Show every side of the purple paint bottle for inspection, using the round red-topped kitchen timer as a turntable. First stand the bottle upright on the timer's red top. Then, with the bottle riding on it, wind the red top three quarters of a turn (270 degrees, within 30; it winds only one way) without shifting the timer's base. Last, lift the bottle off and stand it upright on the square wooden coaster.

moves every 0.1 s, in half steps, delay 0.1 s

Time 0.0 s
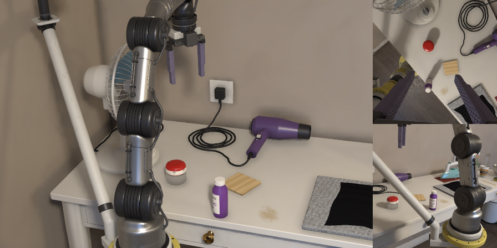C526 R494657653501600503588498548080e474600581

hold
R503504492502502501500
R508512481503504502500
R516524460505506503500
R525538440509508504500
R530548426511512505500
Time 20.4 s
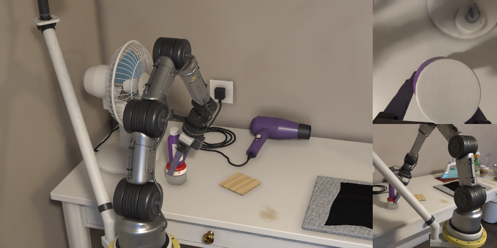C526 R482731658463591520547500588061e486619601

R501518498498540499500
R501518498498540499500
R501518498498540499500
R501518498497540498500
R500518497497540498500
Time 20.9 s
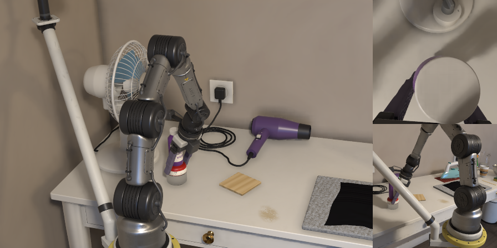C526 R482731658473591532578500563061e483616597

R500518497498540499500
R500516497498540499500
R500516497497540498500
R500516497497540498500
R500516497498538499500
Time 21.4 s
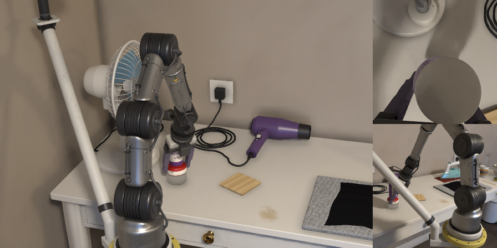C526 R482731658486591539594500535061e479614594

R500516497497534500500
R500516497497526500500
R500516497497518500500
R500516497497510500500
hold
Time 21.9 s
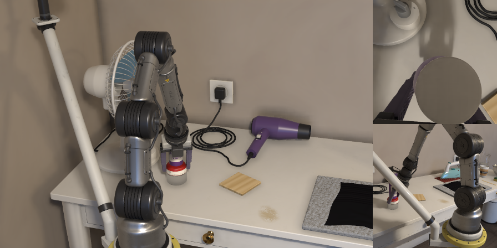C526 R482731658495591541599500511061e476613594

hold
R500508497
R500502497497500500519
R501500498
hold
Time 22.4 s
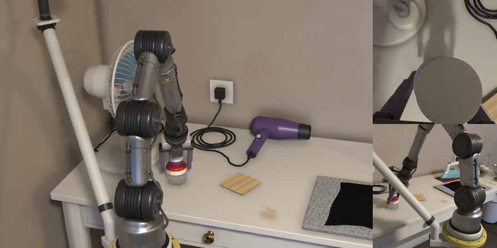C526 R482731658495591541599500511074e476612594

R500500500
R500498500
R499486502
R499472504497500500494
R498462506496500499500
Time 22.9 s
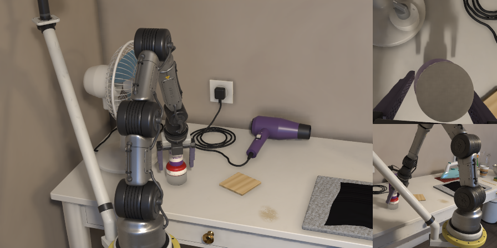C526 R482728659495591540599500511080e476611594

R498456506493500500500
R498454506493500500496
R501460506494500498500
R502470504494500498500
R500484503
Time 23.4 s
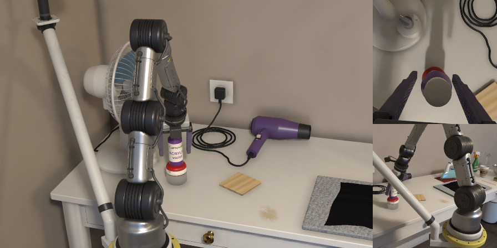C526 R482718660496594535599500511070e474605591

hold
hold
R500500500500500500468
hold
hold
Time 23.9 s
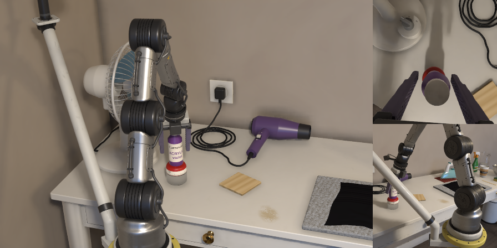C526 R482716660496594534599500511058e474604590

hold
hold
R501494498
R504486498500500500496
R521476495
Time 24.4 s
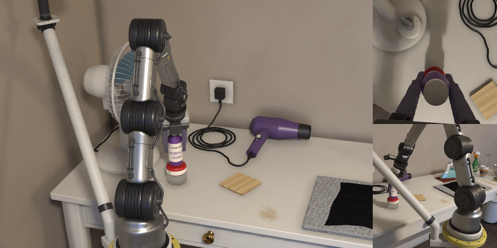C526 R482716660496594534599500511041e474604590

R541472490
R566476483
R588488476
R600498473
R603504472
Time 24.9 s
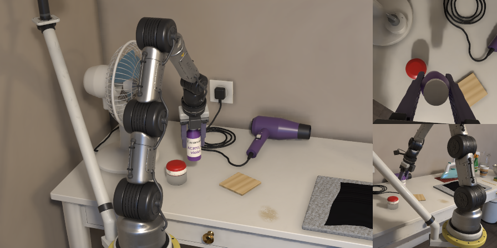C526 R499711656496594534599500511041e479602585

R599512474
R591524476
R578538476
R567548481
R554542486
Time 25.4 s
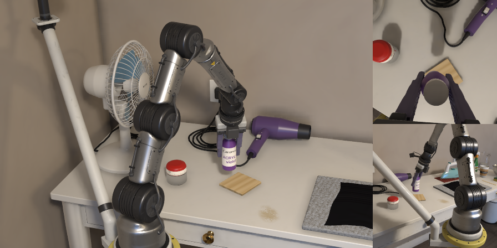C526 R525719649496594534599500511041e495608587

R534530490
R519516494
hold
hold
R500500500
R501506506
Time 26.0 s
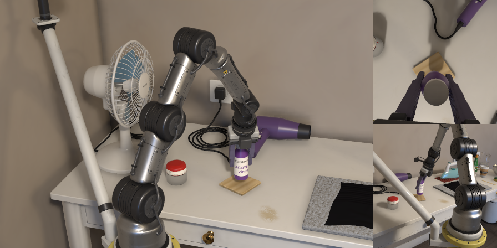C526 R530723647496594534599500511041e500611589

R499516512
R497526515
R496530517
R496522512
R499514504
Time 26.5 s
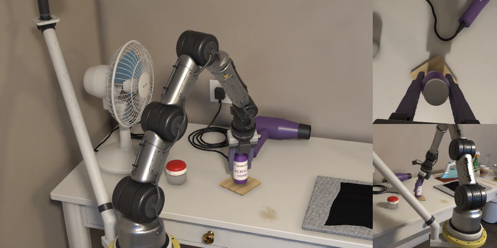C526 R529729651496594534599500511041e502614593

hold
hold
hold
R500502500500500500539
hold
hold
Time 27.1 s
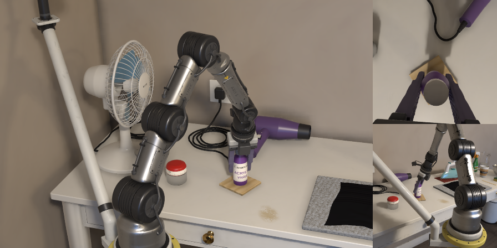C526 R530730651496594534599500511047e502615594

hold
hold
hold
R500494497
R501486496
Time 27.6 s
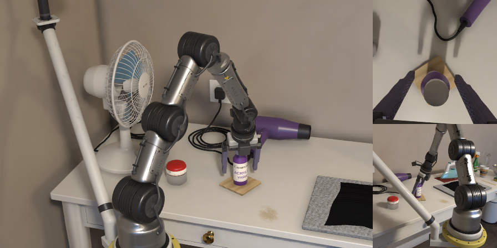C526 R529730651496594534599500511080e502615594

R502472490
R501452481
R502432477
R502418472
R503412468
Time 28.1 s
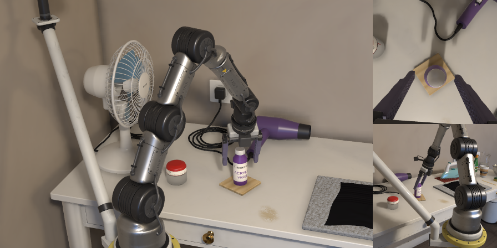C526 R530720647496594534599500511080e498609587

R503414468
R503430475
R503452482
R501472491
hold
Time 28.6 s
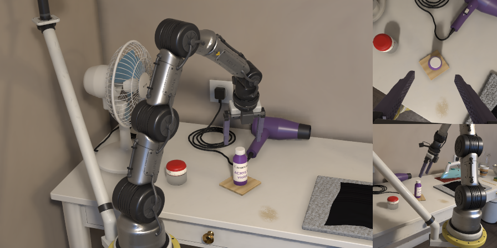C526 R531700640496594534599500511080e490601575

R500500500
R500502500
hold
hold
R500500500
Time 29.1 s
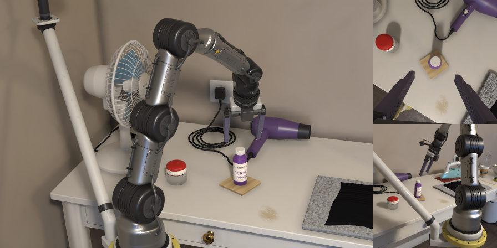C526 R531698639496594534599500511080e490601574

hold
hold
hold
hold
hold
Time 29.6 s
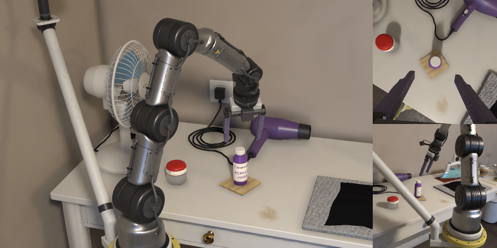C526 R531698639496594534599500511080e490601574

done
